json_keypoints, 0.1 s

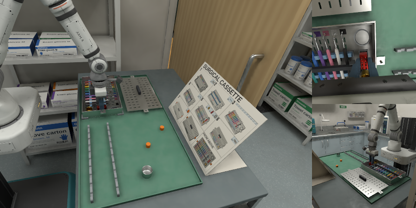R 452 48 47, 0 0 -100, 1 -100 0, 19. Base. Camera 436 -720 640, 29 75 -60, 95 -29 10
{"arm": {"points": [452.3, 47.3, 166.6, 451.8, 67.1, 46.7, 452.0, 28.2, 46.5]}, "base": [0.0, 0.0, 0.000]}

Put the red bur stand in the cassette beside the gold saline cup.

{"arm": {"points": [452.2, 47.3, 165.1, 451.9, 57.9, 45.2, 452.0, 37.5, 45.1]}}
